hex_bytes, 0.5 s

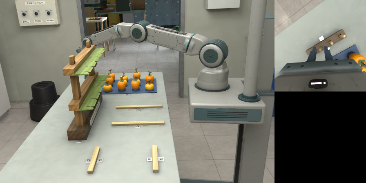R -329 506 1596, -18 98 10, 48 0 88, 26. Base. Camera 581, -2 36 93, 100 5 0

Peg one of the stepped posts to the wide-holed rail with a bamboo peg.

7F77FE8367EF81781AC2C800800800
